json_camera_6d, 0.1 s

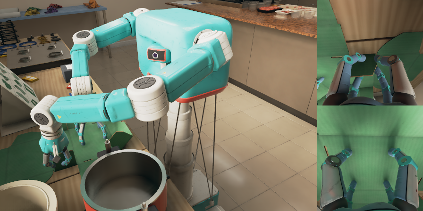R -271 115 1009, 3 87 49, -32 48 -82, 105, tips 0 -59 123, 59 0 123, 0 59 123, -60 0 123. L -334 181 826, -13 77 62, -36 55 -76, 29, tips 0 22 123, 23 0 123, 0 -21 123, -21 0 123. Base. Camera 607, -4 -87 -50
{"right": {"position": [-0.271, 0.115, 1.009], "rotation": [0.946, 0.131, -0.298, -0.323, 0.475, -0.818], "gripper": 0.105, "thumb": [0.000, -0.059, 0.123], "index": [0.059, 0.000, 0.123], "middle": [0.000, 0.059, 0.123], "ring": [-0.060, 0.000, 0.123]}, "left": {"position": [-0.334, 0.181, 0.826], "rotation": [0.925, 0.319, -0.208, -0.359, 0.547, -0.756], "gripper": 0.029, "thumb": [0.000, 0.022, 0.123], "index": [0.023, 0.000, 0.123], "middle": [0.000, -0.021, 0.123], "ring": [-0.021, 0.000, 0.123]}, "base": [0.000, 0.000, 0.000]}

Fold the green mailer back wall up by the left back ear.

{"right": {"position": [-0.269, 0.126, 1.017], "rotation": [0.948, 0.126, -0.291, -0.315, 0.479, -0.819], "gripper": 0.103, "thumb": [0.000, -0.057, 0.123], "index": [0.061, 0.000, 0.124], "middle": [0.000, 0.059, 0.123], "ring": [-0.051, 0.000, 0.125]}, "left": {"position": [-0.335, 0.182, 0.826], "rotation": [0.925, 0.318, -0.208, -0.359, 0.548, -0.755], "gripper": 0.021, "thumb": [0.000, 0.018, 0.123], "index": [0.018, 0.000, 0.123], "middle": [0.000, -0.016, 0.123], "ring": [-0.016, 0.000, 0.123]}, "base": [0.000, 0.000, 0.000]}
